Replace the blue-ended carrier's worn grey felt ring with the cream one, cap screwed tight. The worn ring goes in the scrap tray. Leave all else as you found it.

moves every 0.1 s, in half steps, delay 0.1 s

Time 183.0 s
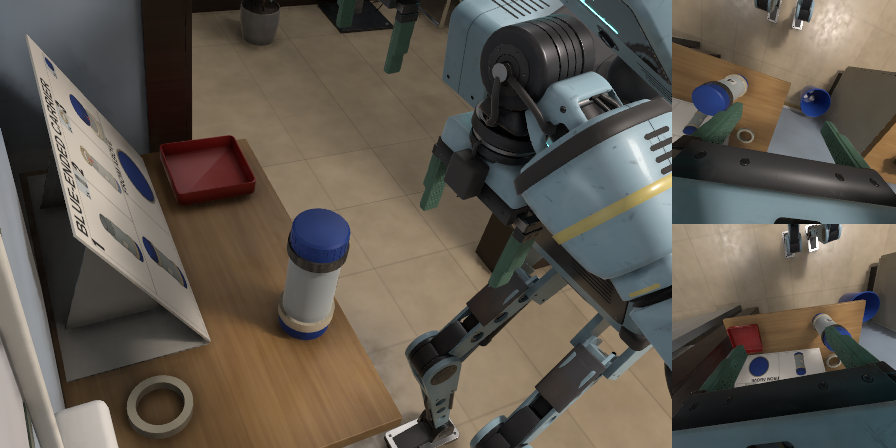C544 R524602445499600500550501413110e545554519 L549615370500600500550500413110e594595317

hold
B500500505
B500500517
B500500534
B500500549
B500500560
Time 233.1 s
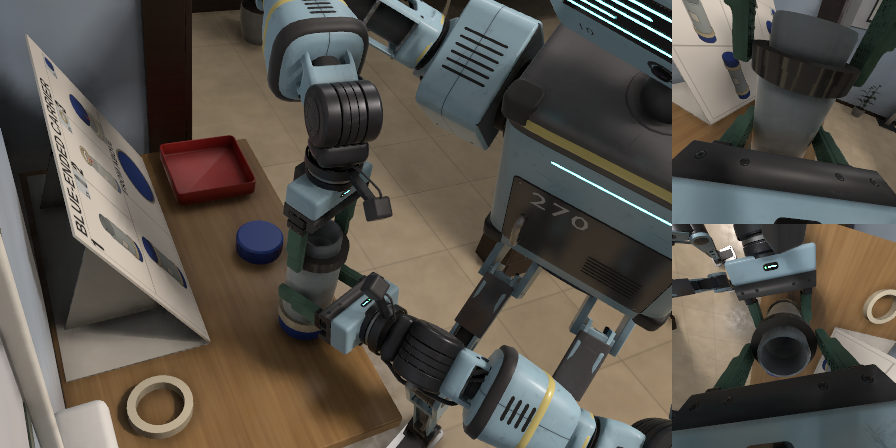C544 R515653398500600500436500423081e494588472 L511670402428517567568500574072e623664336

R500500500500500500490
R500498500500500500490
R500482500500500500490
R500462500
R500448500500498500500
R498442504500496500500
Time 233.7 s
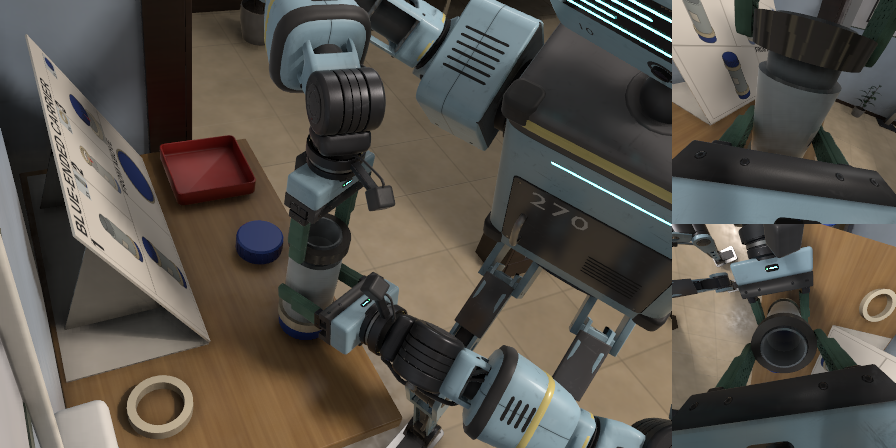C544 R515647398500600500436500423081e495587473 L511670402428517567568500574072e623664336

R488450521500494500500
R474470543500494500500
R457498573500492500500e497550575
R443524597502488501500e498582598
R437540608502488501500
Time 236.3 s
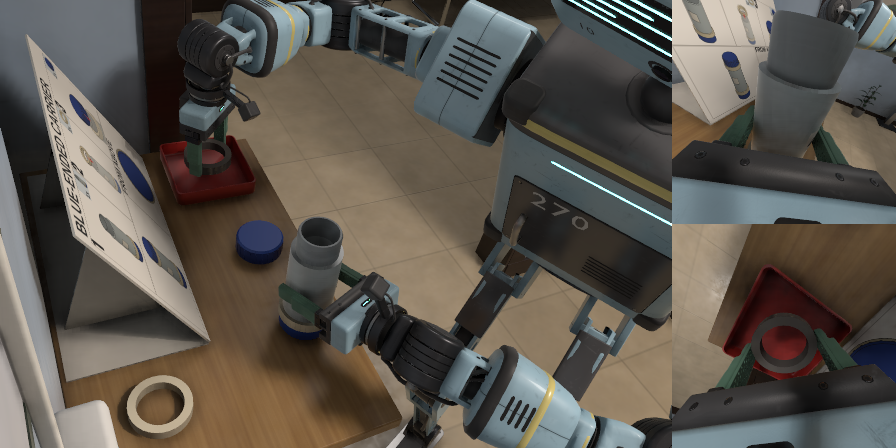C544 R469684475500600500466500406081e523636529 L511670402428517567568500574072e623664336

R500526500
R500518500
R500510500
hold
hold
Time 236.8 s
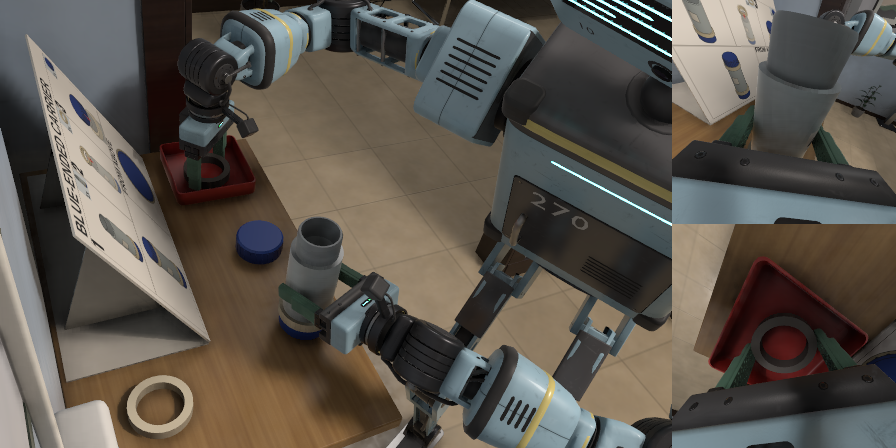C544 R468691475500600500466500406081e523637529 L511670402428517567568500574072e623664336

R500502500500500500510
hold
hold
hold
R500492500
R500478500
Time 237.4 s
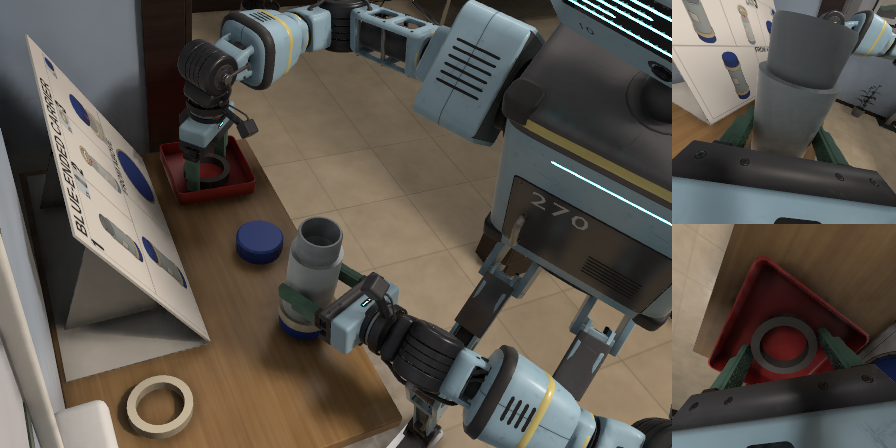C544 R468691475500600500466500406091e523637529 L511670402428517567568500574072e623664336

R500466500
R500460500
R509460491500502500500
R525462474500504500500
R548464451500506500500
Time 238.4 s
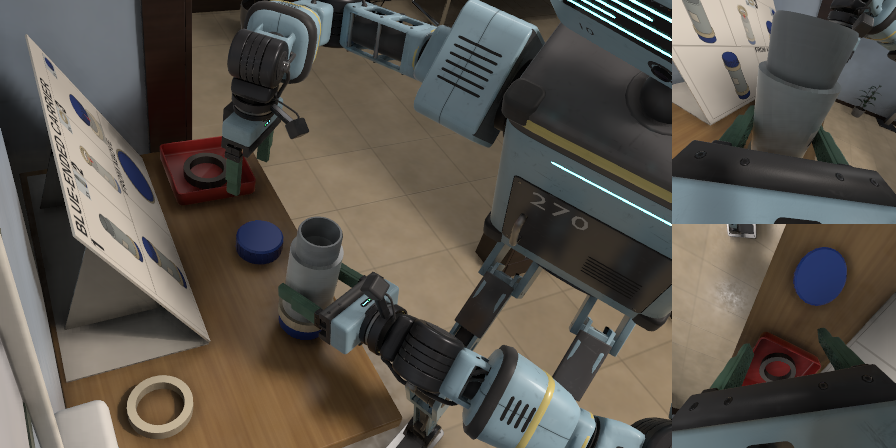C544 R492672451499600500458500409091e515632524 L511670402428517567568500574072e623664336

R564474400499508497500
R543476390499508497500
R515476384500508500500
R488478381500508500500
R465480382498510499500e453434385
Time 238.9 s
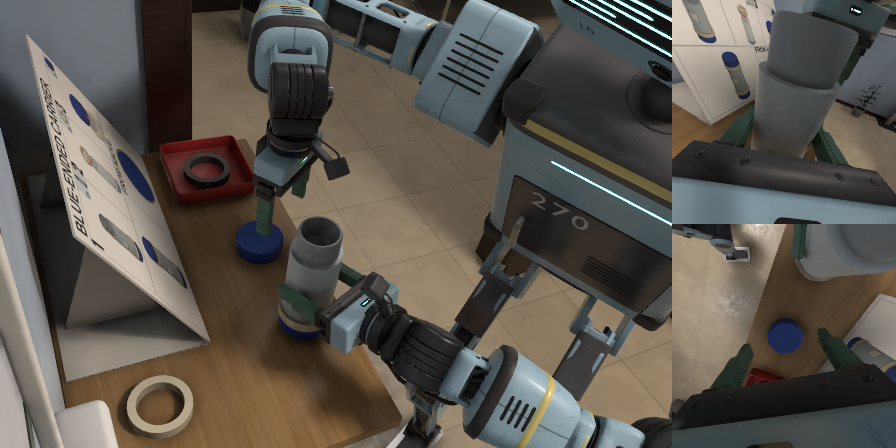C544 R502666425499600501452500412091e499615505 L511670402428517567568500574072e623664336

R448484385498510499500e466446389
R440484388498508499500e476456391
R437482386498508499500
R439484387497508501500
R437484386497508501500
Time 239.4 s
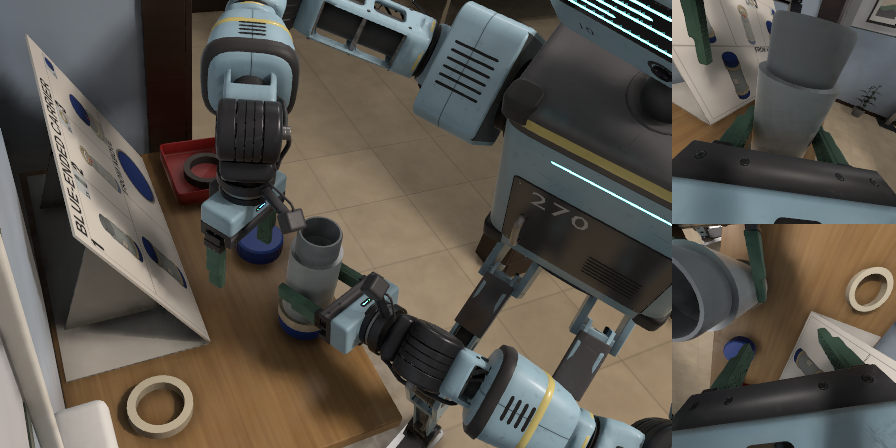C544 R488661394500600501445501417091e491600474 L511670402428517567568500574072e623664336

R437490386497508501500e505492382
R436500388499508502500e512508380
R441522397499508502500
R449550407499508502500
R460566432497506503500e517548418 Le501498498
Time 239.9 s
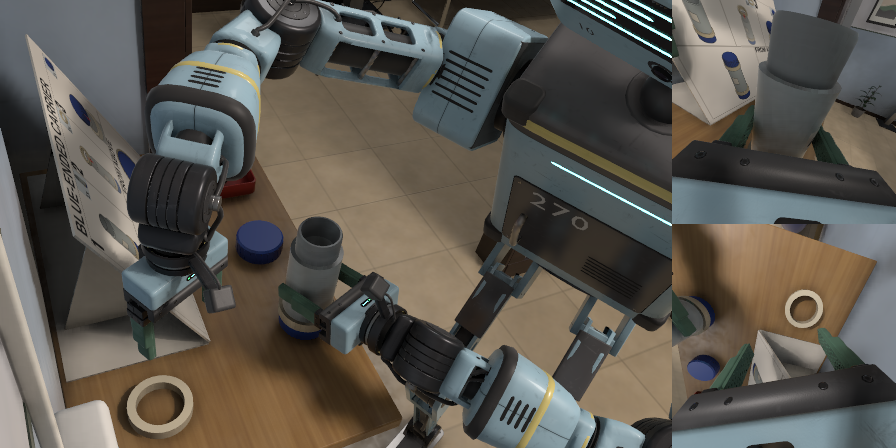C544 R472664363501600501438502421091e495601435 L511670402428517567568500574072e623664336

R475566463497504503500e505560459
R487556485499504502500e499558482
R494540495e499540493
R497526497499502502500e498528499
R498514499
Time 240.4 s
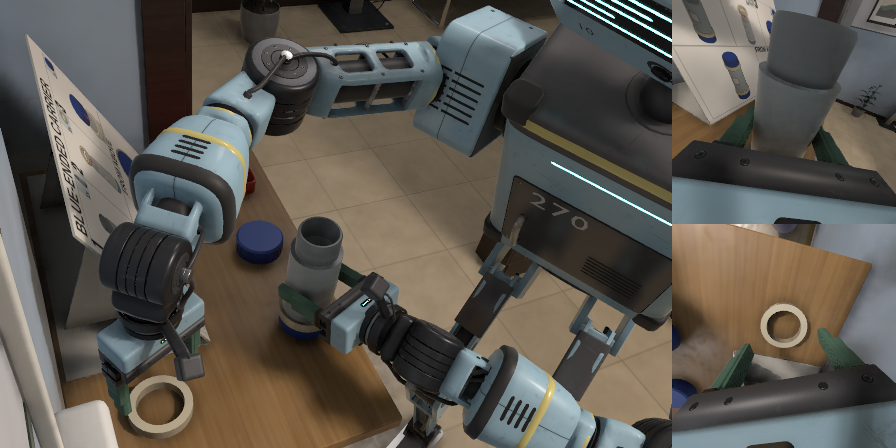C544 R469676357500600500436501423091e496613429 L511670402428517567568500574072e623664336

R499510502
hold
hold
hold
R500510500500500500460
R500522500500500500460
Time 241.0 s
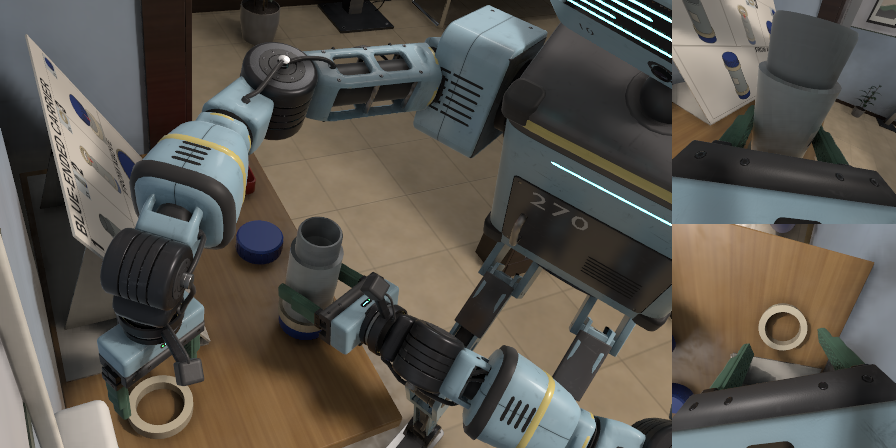C544 R469678357500600500436500424091e495615429 L511670402427517567568500574072e623664336

R500532500500500500460e500522500
R500534500500500500460e500530500
R502532501500500500469e500526504
R502524501e499520502
R500518500e501520503
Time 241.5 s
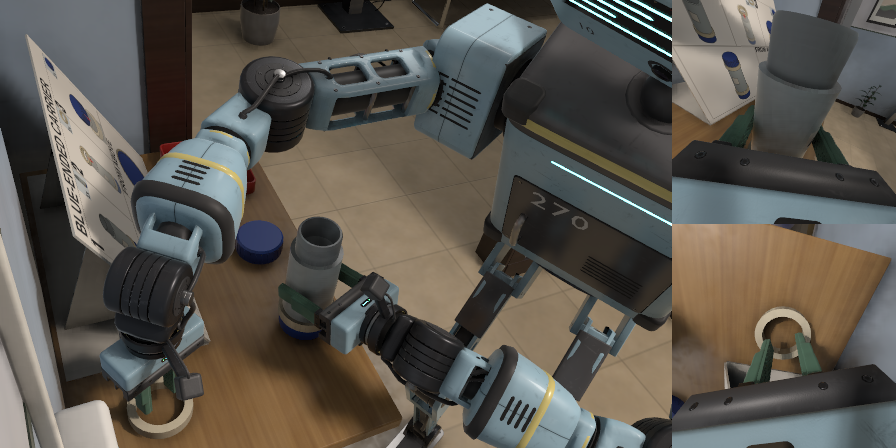C544 R469685357500600500436500424025e495620429 L511670402428517567568500574072e623664336

R500514500e500516500
R500512500e501514498
R500508500e500514500
R500504500
hold
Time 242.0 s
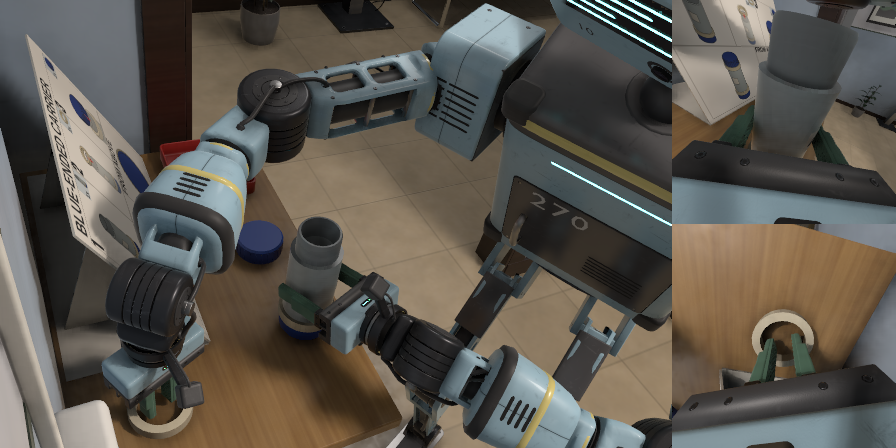C544 R469689357500600500436500424022e496624429 L511670402428517567568500574072e623664336

hold
hold
R500500500500500500519
hold
hold
hold
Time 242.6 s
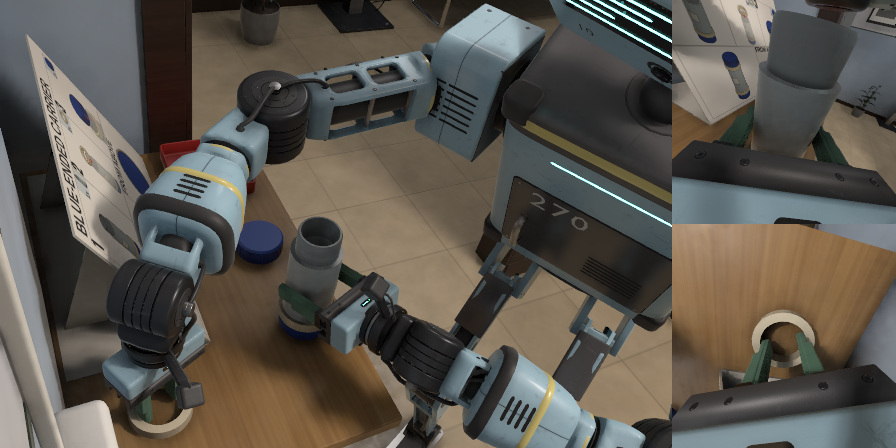C544 R469689357500600500436500423040e495625429 L511670402428517567568500574072e623664336

R500494500
R500470500e499474502
R504438502e497448507
R513408510e492432518
R525394522e489434535
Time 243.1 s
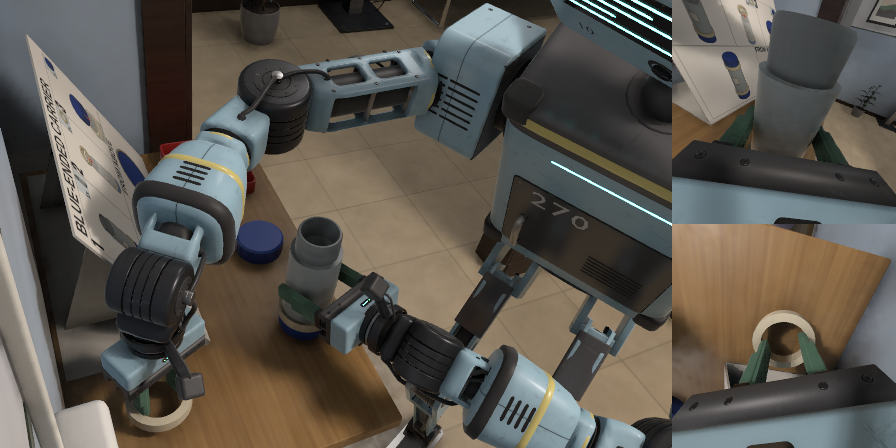C544 R469683357500600500436500423040e495619430 L511670402428517567568500573072e623664336

R539390535e486442551
R554396546e489450565
R565408555e489460569
R573416561
R577428567501500498500
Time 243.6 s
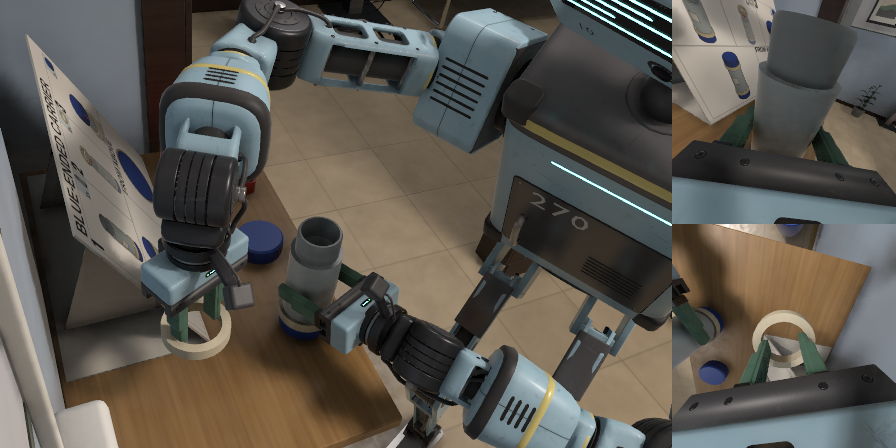C544 R483653370499600500436499423040e491602449 L511671402428517567568500574072e623664336

R581430569
R584434572e501478562
R582438572e502484554
R579454568e502490549
R574472564501498498500
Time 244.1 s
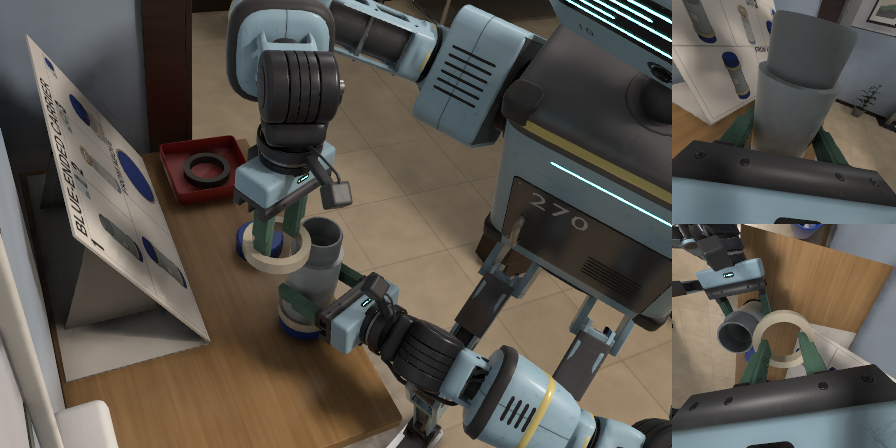C544 R505635389499600499436499423040e491596465 L511670402428517567568500574072e623664336

R554502546
R530524526
R513528510
R505522504
R502514501
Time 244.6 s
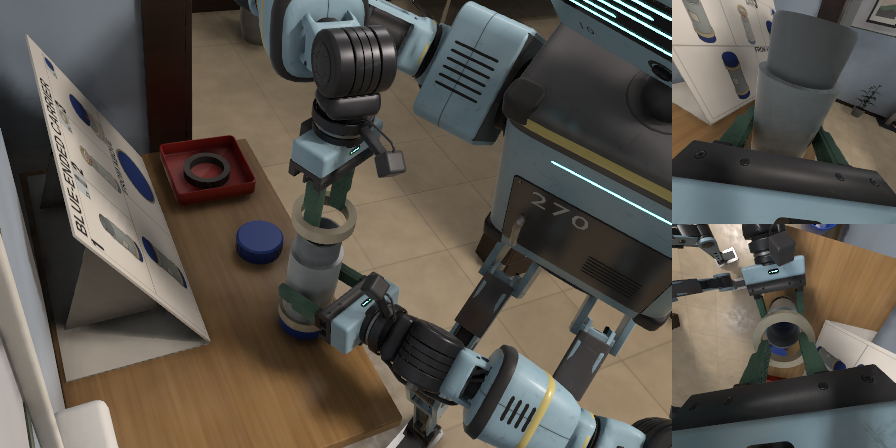C544 R515637398499600499436499423040e491597470 L511670402428517567568500573072e623664336

R500510500
hold
hold
hold
R500504500
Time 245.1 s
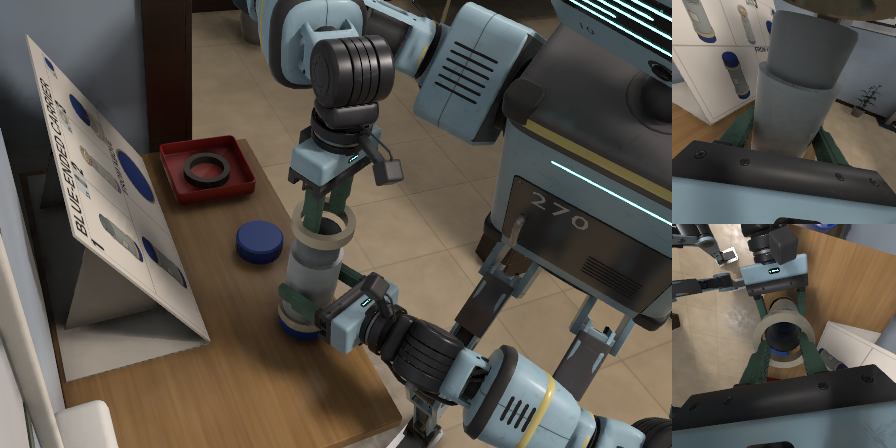C544 R515639398500600500436500423040e491598471 L511670402428517567568500574072e623664336

R498508499
R497508501
R499508502
R502512501
R500514500
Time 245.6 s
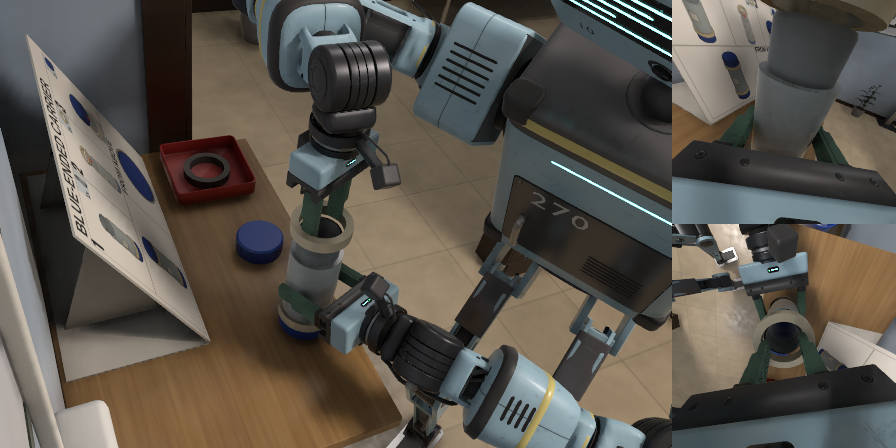C544 R515642398500600500436500423040e491598471 L511670402428517567568500574072e623664336

R500512500
R500510500
R501508498
hold
hold
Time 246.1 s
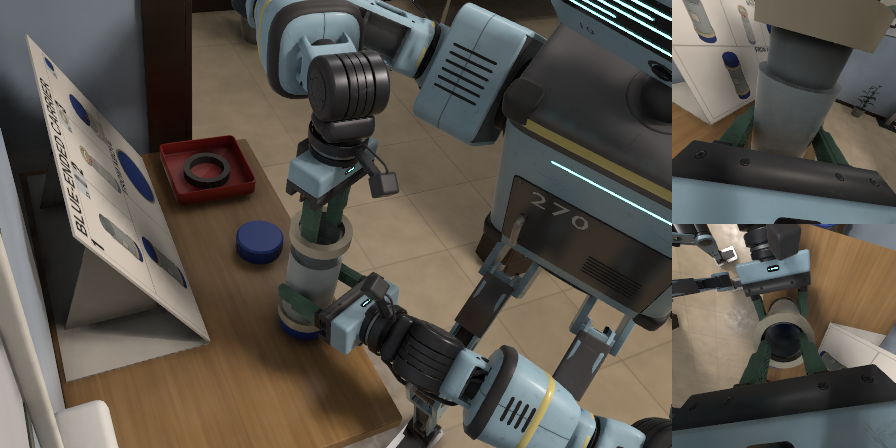C544 R515644398500600500436500423040e491599471 L511670402427517567568500574072e623664336

hold
R500500500500500500490
R500500500500500500490
R500500500500500500495
hold
hold
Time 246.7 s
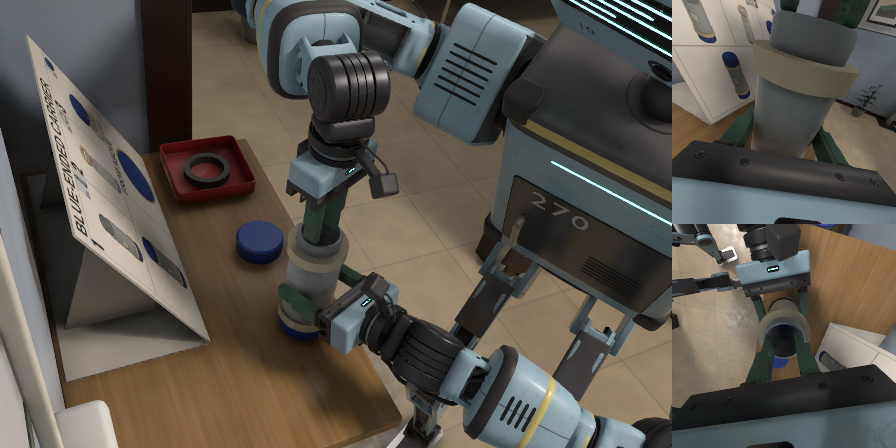C544 R515644398500600500436500423026e491599471 L511670402428517567568500574072e623664336

hold
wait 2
R497478503500488500540
R492460512500472500540e502496510
R480462535500456500540e502508534
R466478562500442500540e505520562
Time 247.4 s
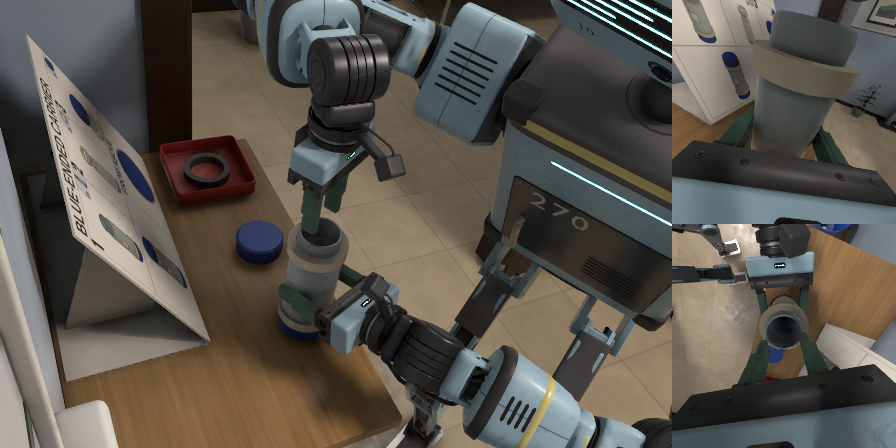C544 R514639400500600500448500414049e491598472 L511670402428517567568500574072e623664336

R457494577500432500540e509532578
R455510581500428500530
R456526579500428500500
R460540576500426500500
R465558563500426500500
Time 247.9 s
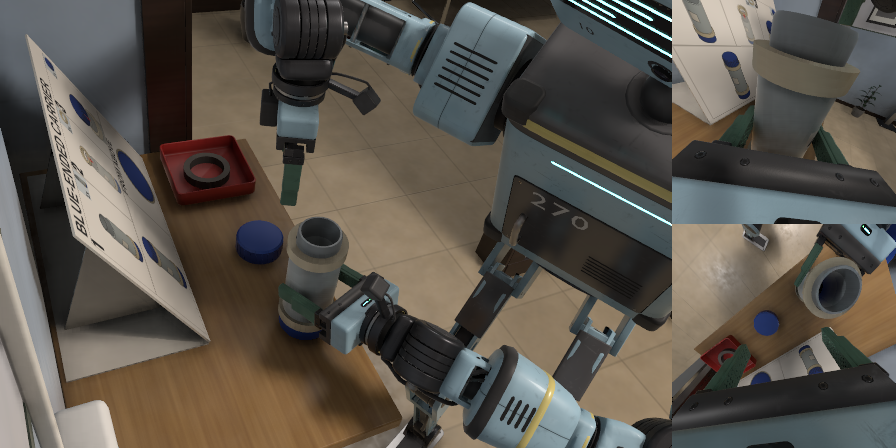C544 R501642423500600499517499402101e496610497 L511670402428517567568500574072e623664336

R474574550500428500500
R479584537502428501500
R486588527502428501500
R490588517500430500500
R494586513500434500500
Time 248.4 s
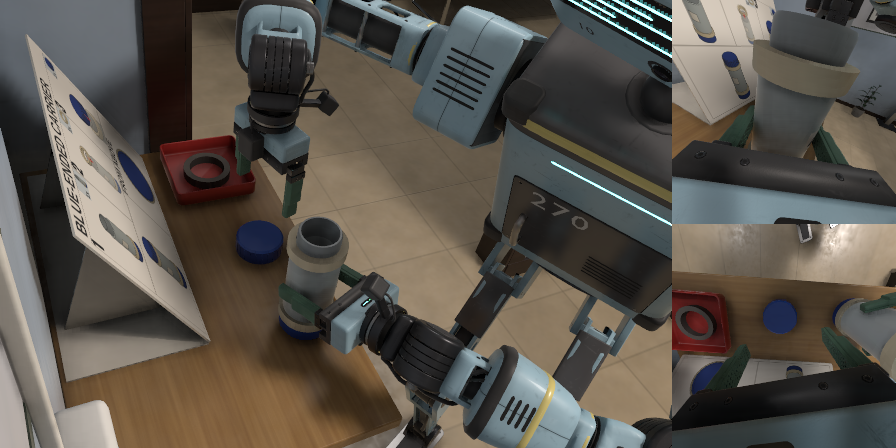C544 R495662432500600500571500430101e501617507 L511670402428517567568500574072e623664336

R497570507500448500500
R499548502499462502500
R500532500499474502500
R500522500500484500500
R500514500498490499500
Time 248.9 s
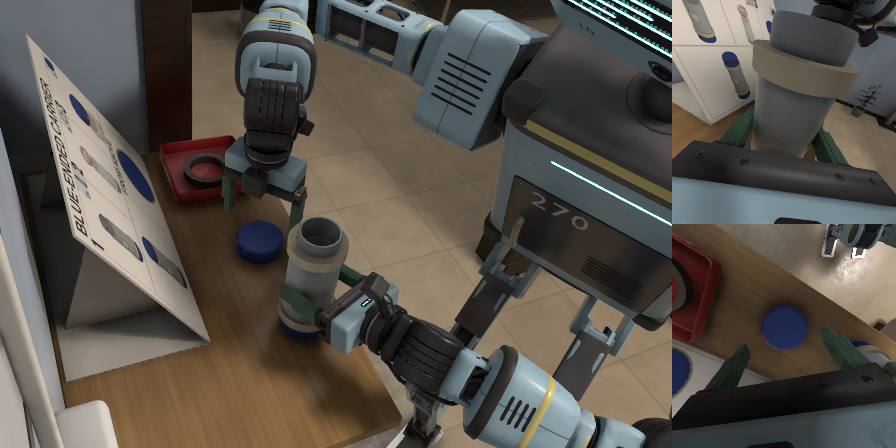C544 R495677433500600500593501463101e502620510 L511670402428517567568500574072e623664336

R499510502500494500500
R500504500500496500500
hold
hold
hold
R501518503
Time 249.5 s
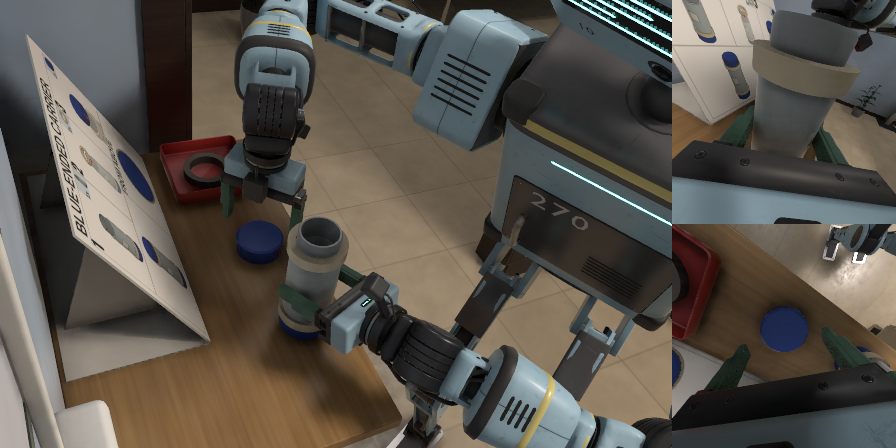C544 R495679433500600500594500467101e502620510 L511670402428517567568500574072e623664336

R503538503
R503544503
R502540501
R502532501
R500522500
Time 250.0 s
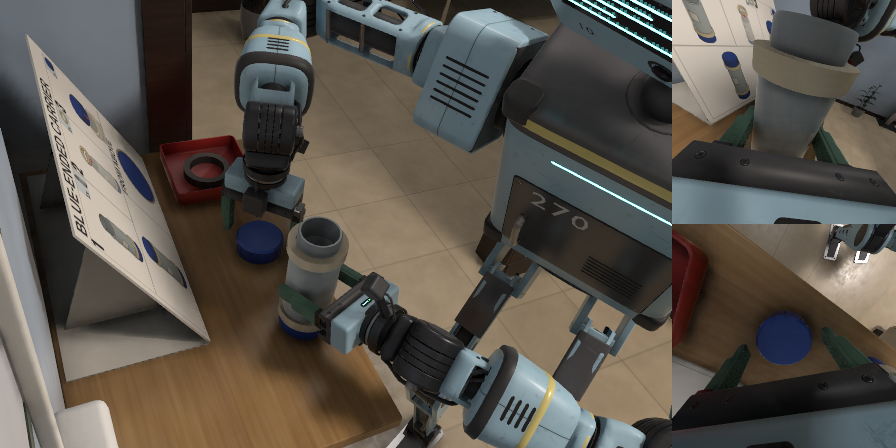C544 R495688433500600500594500467101e502621509 L511670402428517567568500574072e623664336

hold
R500502500
hold
hold
R500500500500500500460
R500500500500500500460
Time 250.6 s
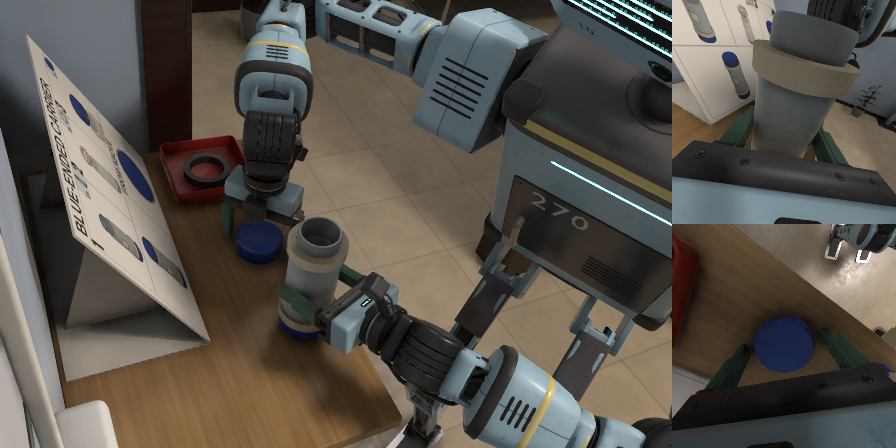C544 R495690433500600500594500467101e502621509 L511670402428517567568500574072e623664336

R500500500500500500460
R500500500500500500460
R500500500500500500490
R500500500500500500490
R500484500500500500490
R501458498500498500500
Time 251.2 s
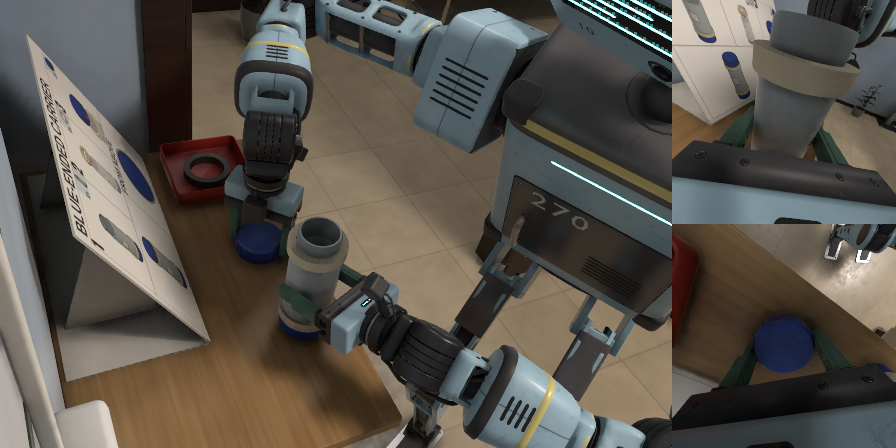C544 R495690433500600500594500467075e502621509 L511670402428517567568500574072e623664336

R502426496500496500500
R503400493500494500500
R506386487500492500500
R511382481501492498500
R516386468503492499500
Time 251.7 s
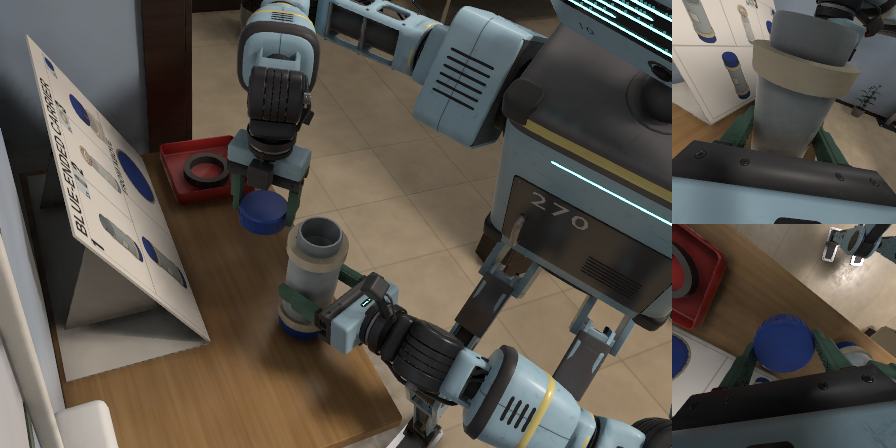C544 R496669432499600499596500471075e502619509 L511670402428517567568500574072e623664336

R524394451502492501500
R534408434500492500500
R546430417500492500500
R549456410501492498500e473444403
R549480410500494500500
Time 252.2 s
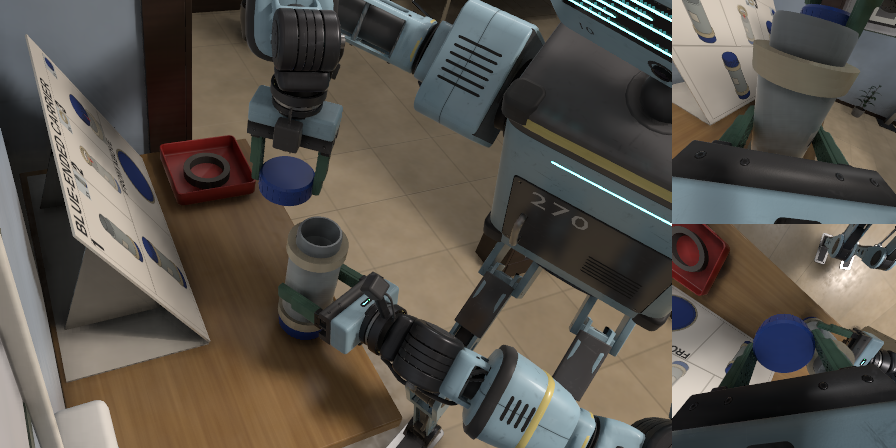C544 R504643417499600500598501478075e495605492 L511670402428517567568500574072e623664336

R541496427498494499500
R530500448
R517502466498498499500
R512502479
R506500487500498500500
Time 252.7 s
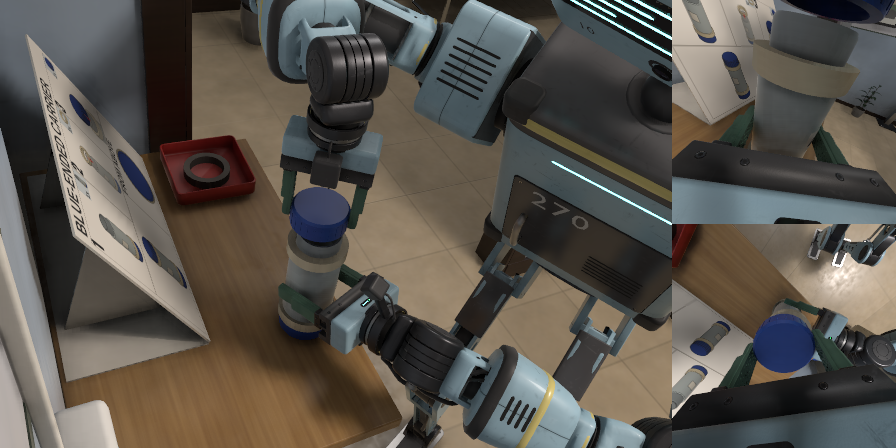C544 R514640400500600500598500483075e492596473 L511671402428517567568500574072e623664336

R502500495
hold
hold
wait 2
R499502502
R499508502
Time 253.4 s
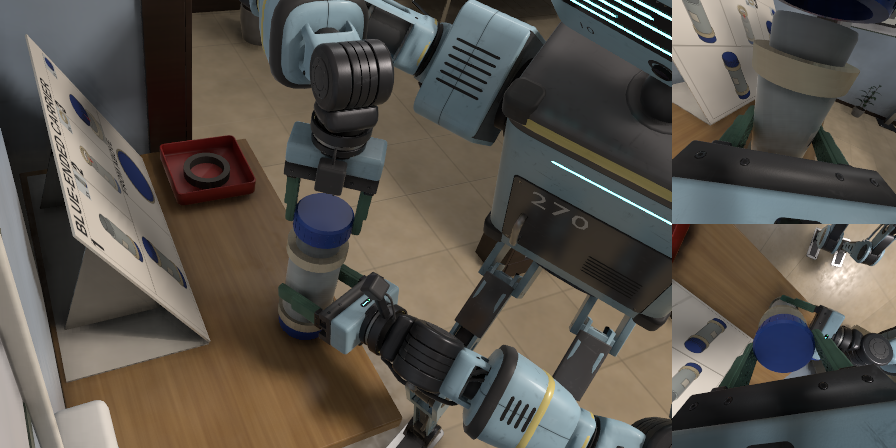C544 R515640398500600500599500484075e492595471 L511671402428517567568500574072e623664336

R500512500
R500512500
R500512500
R500512500
R500510500
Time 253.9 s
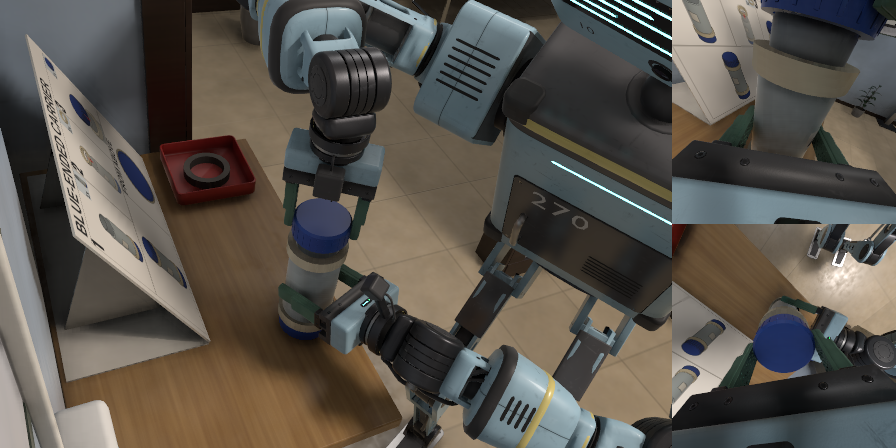C544 R515643398500600500599500484075e492596472 L511671402428517567568500574072e623664336

R500508500
R500508500500504500500
R500504500500520500500
R500502500500542500500e500502500
R500502500500572500500
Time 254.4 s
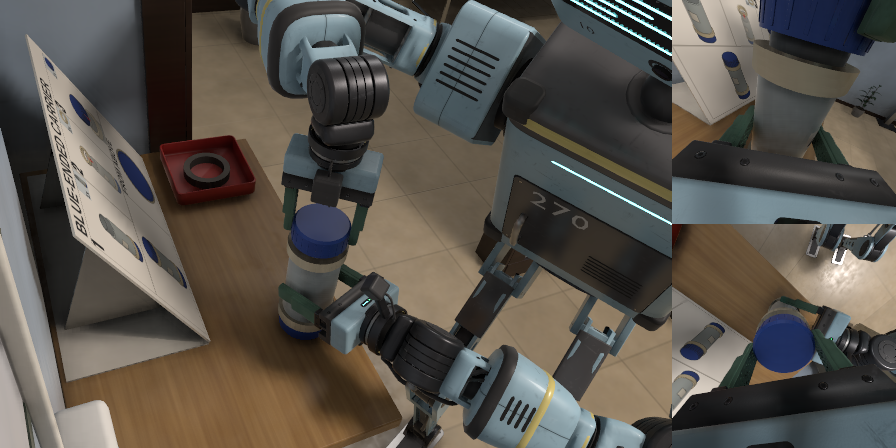C544 R515645398500600500597500477075e491597472 L511671402428517567568500573072e623664336

R500502500500600500500e502496501
R500502500500614500500
R500502500502614501500e503490499
R500502500502614501500
R500502500502616501500e502492501
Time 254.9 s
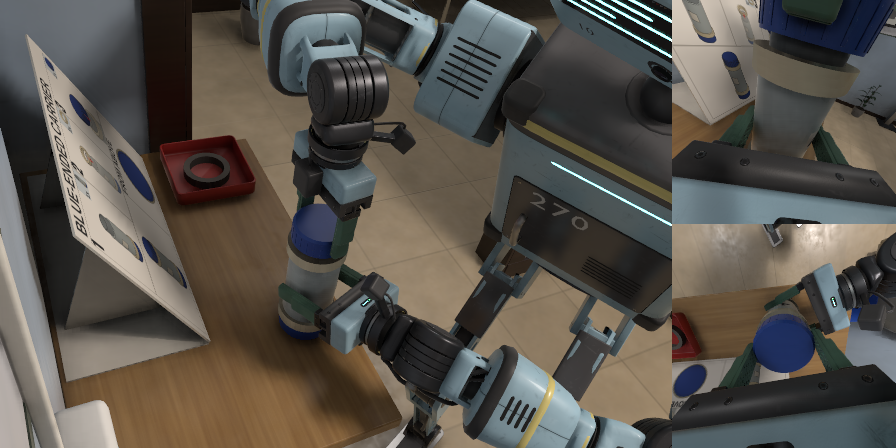C544 R515645398500600500543500410075e492595472 L511670402428517567568500573072e623664336

R500502500502614501500
R500502500503614499500
R500502500503614499500e502492501
R502502501503614499500
R501502503503614499500
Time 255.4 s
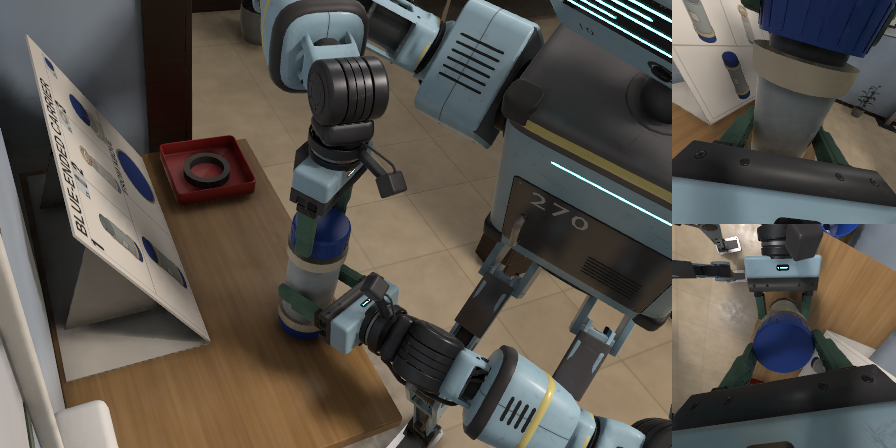C544 R515645398499600499440499420075e493593473 L511670402428517567568500573072e623664336

R502502501503614499500e503490499
R502502501501612498500
R500502500501614498500
R500502500501614498500e504490500
R500500500501614498500
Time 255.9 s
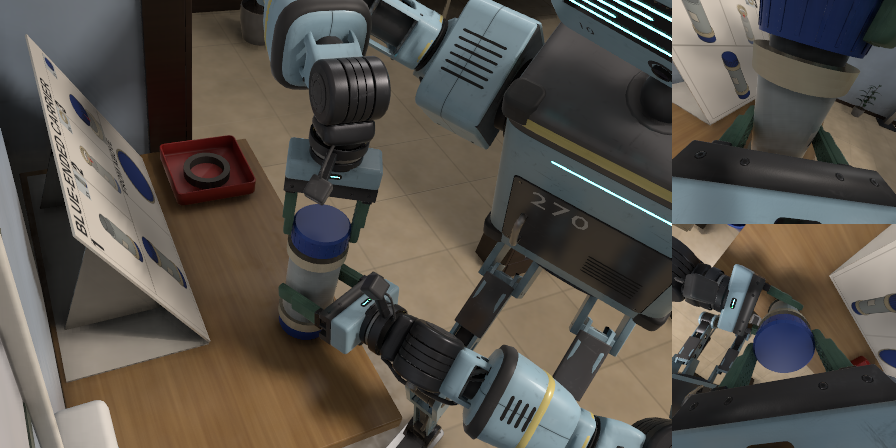C544 R515646398499600499401499515075e494589473 L511671402428517567568500573072e623664336

R502500501501616498500
R502500501501614498500e504488500
R503500499501612498500
R501500498501616498500
R500500500501616498500e506488501
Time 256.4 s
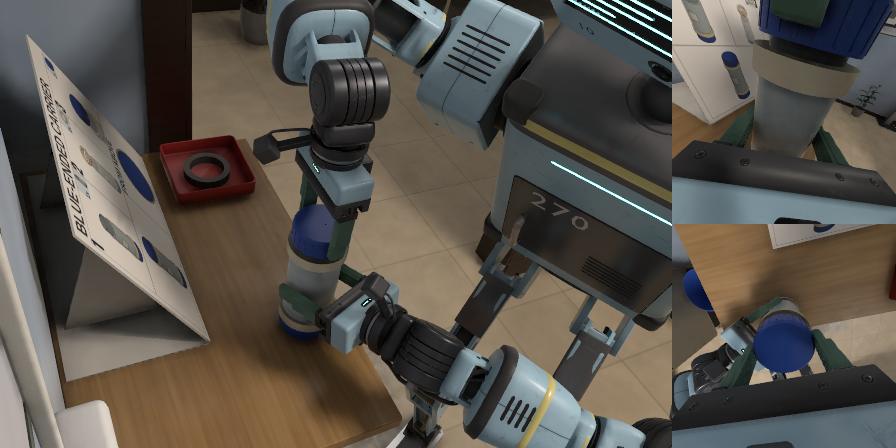C544 R515646398499600500466500594075e496585473 L511671402428517567568500573072e623664336

R500500500498614499500
R500500500500614500500
R501500498500608500500e507484499
R501500498500580500500
R500500500500548500500
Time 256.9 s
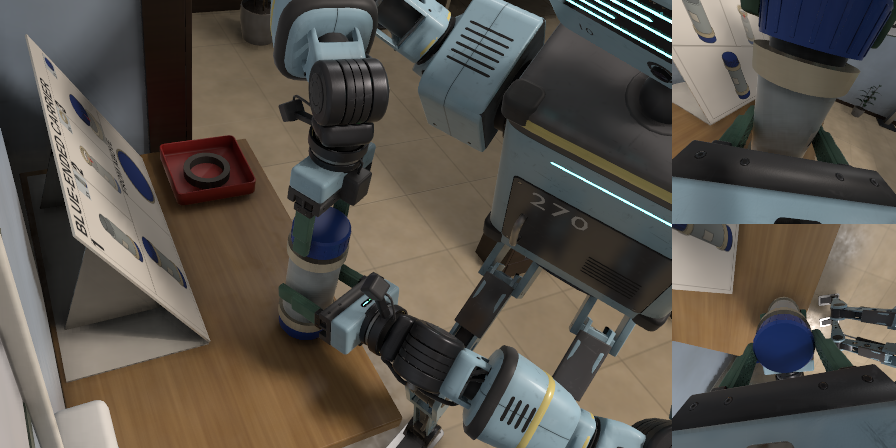C544 R515646398499600500566500575075e498581473 L511670402428517567568500573072e623664336

R500500500500534500500
R500500500500532500500
R502500501500532500500
R503500499500530500500e525456494
R503500499501528498500e555414485
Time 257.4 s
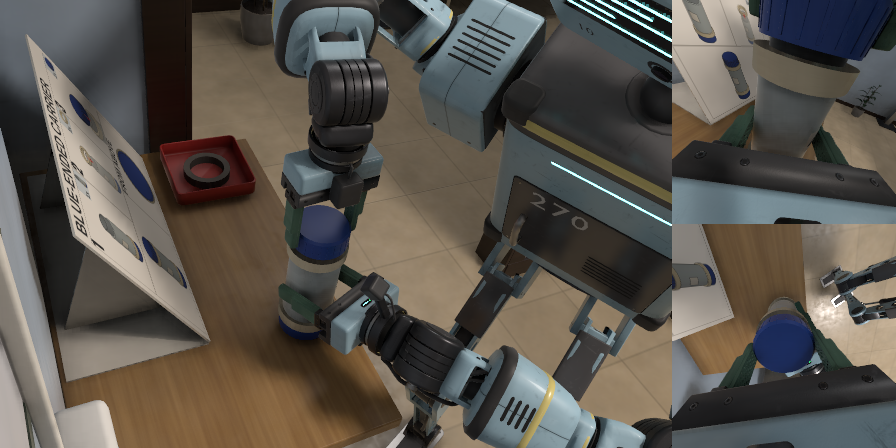C544 R515646398499600500589500545075e499579473 L511670402428517567568500573072e623664336

R500500500500522500500e551426488
hold
hold
R498500499500490500513
R500500500500474500500
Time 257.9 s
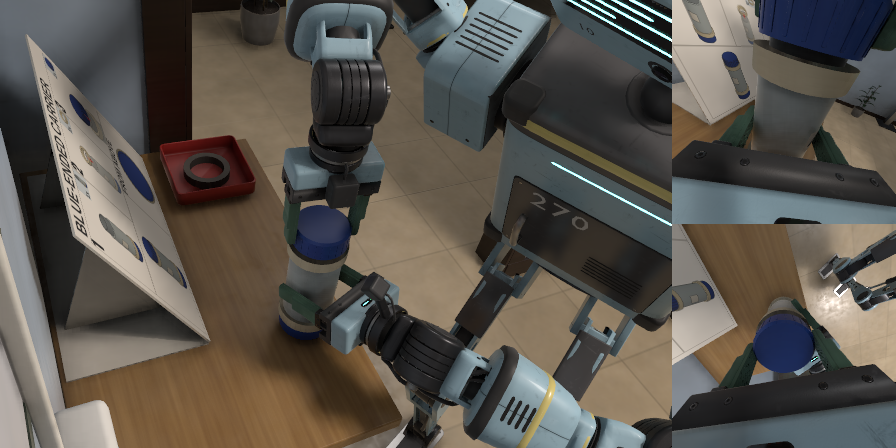C544 R515646398500600500595500531075e507566471 L511670402428517567568500573072e623664336

R500500500500438500500
R500500500500404500500
R500500500498388499500
R500502500500384500500e477534507
R500502500500384500500
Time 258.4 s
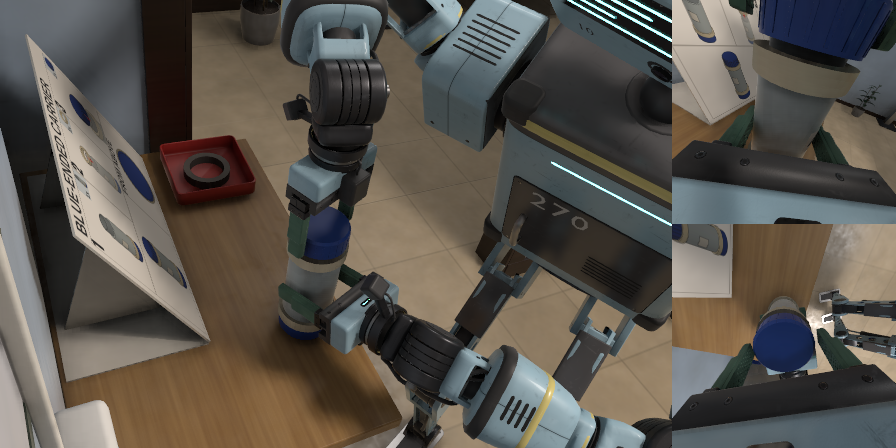C544 R515646398500600500555500583088e504571472 L511671402428517567568500573072e622664336

R500500500500386500500
R500500500498384499500
R500500500498384499500e484526506
R500500500498382499500
R500502500500384500500
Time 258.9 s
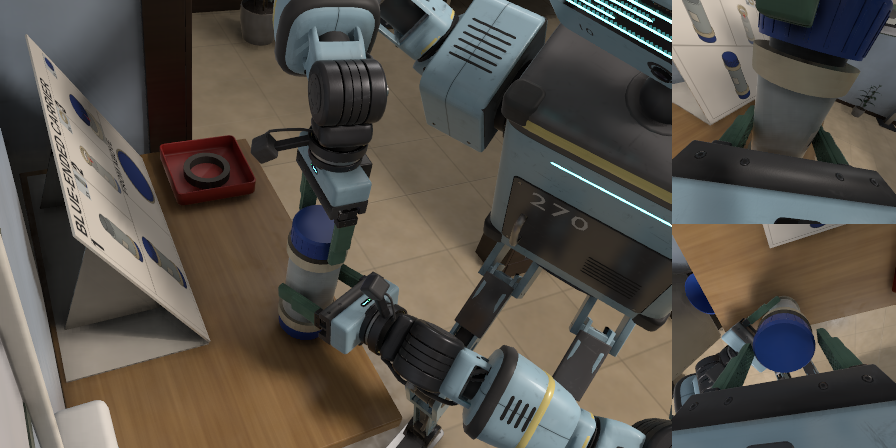C544 R515646398500600500451500587088e499578473 L511671402428517567568500574072e622664336

R500502500499384502500e489522500
R500500500498386499500
R500500500498386499500
R500500500500384500500e491518500
R500500500500384500500
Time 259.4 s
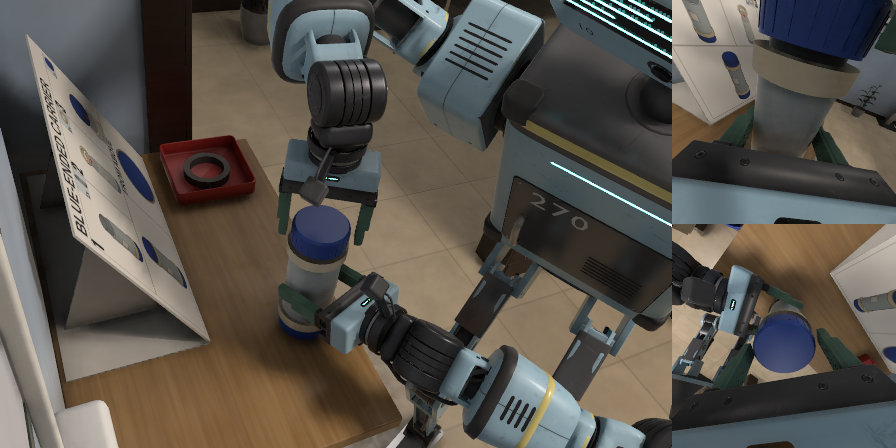C544 R515646398500600500400500496088e497584473 L511671402428517567568500574072e622664336

R500500500500384500500
R500500500498384499500e494516499
R502502501498384499500
R500502500500384500500
R500500500500384500500e493516497
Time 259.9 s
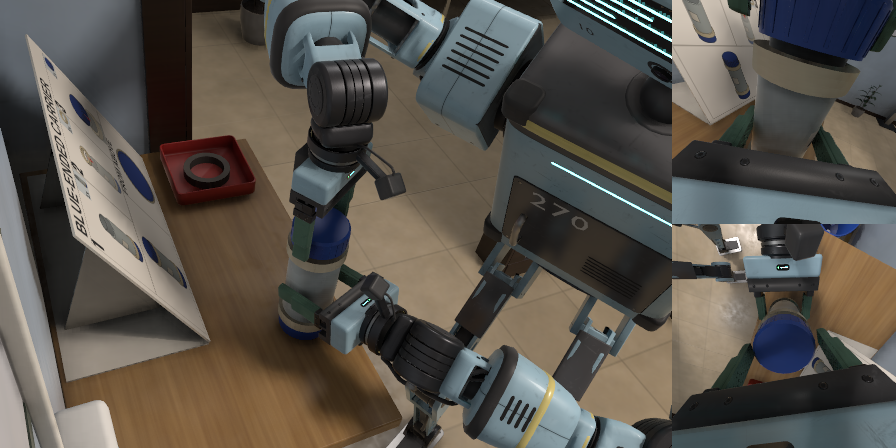C544 R515646398500600500458500409088e495588473 L511671402428517567568500574072e622664336

R500500500500386500500
R500500500500384500500
R500500500500384500500e495516498
R500502500500384500500
R500502500498384499500
